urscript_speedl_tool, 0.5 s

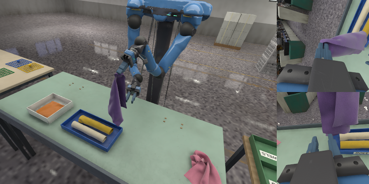R -15 589 717, -25 26 -93, -97 0 25, 30. L -76 348 664, -48 56 -67, 18 81 56, 3. Base. Camera 824, 5 58 81, 100 -8 0

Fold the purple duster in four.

speedl(in_tool([0.015, 0.007, 0.090, -0.06, 0.13, 0.01]), a=5) # right
rq_move(175) # right
speedl(in_tool([0.000, -0.001, 0.001, 0.00, 0.00, 0.00]), a=5) # left
rq_move(248) # left
set_base([0.000, 0.000, 0.000])
